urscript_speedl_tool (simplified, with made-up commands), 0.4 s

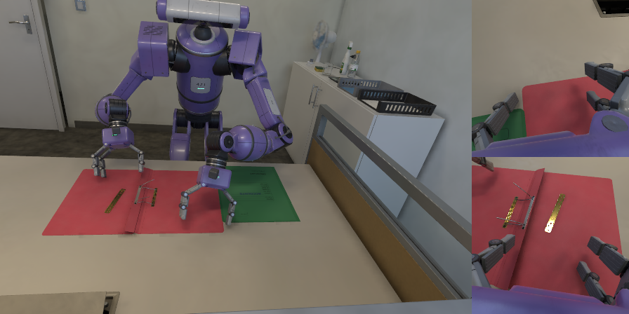R -351 575 847, 20 76 -62, -98 16 -13, 128. L -32 583 647, -9 80 -60, -97 -20 -13, 128. Camera 609, 5 48 88, 99 -10 0

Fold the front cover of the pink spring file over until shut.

right: speedl(in_tool([0.010, -0.002, -0.012, 0.00, 0.00, 0.00]), a=5)
right: rq_move(0)
left: speedl(in_tool([-0.009, 0.060, 0.022, -0.01, 0.00, 0.02]), a=5)
left: rq_move(0)
